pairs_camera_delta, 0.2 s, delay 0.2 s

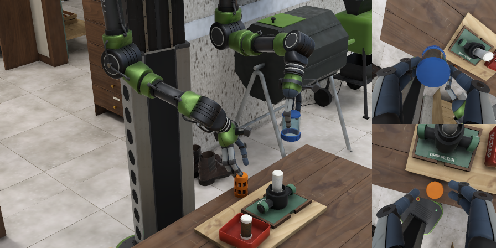R 174 135 1833, 37 89 25, -44 41 -79, 57, tips 0 -38 146, 12 37 147, -12 36 146. L 333 -16 1837, 4 90 44, -38 42 -82, 48, tips 0 33 145, 12 -33 146, -12 -32 146. Base. Camera 1844, -4 -90 -44

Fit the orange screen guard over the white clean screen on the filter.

R: position x=+0 y=+4 z=+4 rotation rx=+0.0 ry=-0.1 rz=+0.0 grip=+1 thumb thumb_x=+0 thumb_y=+0 thumb_z=+0 index index_x=+0 index_y=+0 index_z=+0 middle middle_x=+0 middle_y=+0 middle_z=+0 | L: position x=+0 y=+0 z=+0 grip=-15 thumb thumb_x=+0 thumb_y=-32 thumb_z=-12 index index_x=+0 index_y=+29 index_z=-10 middle middle_x=+0 middle_y=+28 middle_z=-9 | base forward=+0 left=+0 turn_left=+0.0
